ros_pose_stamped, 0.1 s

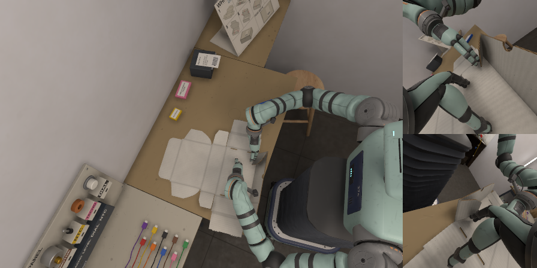R 428 -133 855, 5 -12 -99, -18 98 -12, 81, tips 13 -10 103, 17 88 105, 4 90 105. L 472 -10 833, 0 -4 -100, -17 98 -4, 81, tips 13 10 102, 17 -88 105, 4 -90 106. Base. Camera 480 263 1977, 16 -34 -93, -97 -25 -8
right_pose: {position: {x: 0.4282, y: -0.1326, z: 0.8554}, orientation: {x: -0.094, y: 0.994, z: -0.061, w: 0.020}}
right_gripper: {position: 0.0806}
right_thumb: {thumb_x: 0.0130, thumb_y: -0.0102, thumb_z: 0.1034}
right_index: {index_x: 0.0174, index_y: 0.0879, index_z: 0.1046}
right_middle: {middle_x: 0.0036, middle_y: 0.0897, middle_z: 0.1050}
left_pose: {position: {x: 0.4718, y: -0.0103, z: 0.8331}, orientation: {x: -0.085, y: 0.996, z: -0.019, w: 0.001}}
left_gripper: {position: 0.0806}
left_thumb: {thumb_x: 0.0130, thumb_y: 0.0103, thumb_z: 0.1023}
left_index: {index_x: 0.0172, index_y: -0.0881, index_z: 0.1045}
left_middle: {middle_x: 0.0035, middle_y: -0.0899, middle_z: 0.1058}
base: {forward: 0.0000, left: 0.0000, turn_left: 0.000}

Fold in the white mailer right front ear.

right_pose: {position: {x: 0.4388, y: -0.1486, z: 0.8580}, orientation: {x: -0.045, y: 0.996, z: -0.060, w: 0.038}}
right_thumb: {thumb_x: 0.0131, thumb_y: -0.0103, thumb_z: 0.1036}
right_index: {index_x: 0.0184, index_y: 0.0909, index_z: 0.1036}
right_middle: {middle_x: 0.0037, middle_y: 0.0898, middle_z: 0.1050}
left_pose: {position: {x: 0.4719, y: -0.0107, z: 0.8224}, orientation: {x: -0.085, y: 0.996, z: -0.010, w: -0.002}}
left_gripper: {position: 0.0719}
left_thumb: {thumb_x: 0.0116, thumb_y: 0.0049, thumb_z: 0.1033}
left_index: {index_x: 0.0174, index_y: -0.0895, index_z: 0.1038}
left_middle: {middle_x: 0.0036, middle_y: -0.0889, middle_z: 0.1058}
base: {forward: 0.0001, left: 0.0000, turn_left: 0.000}
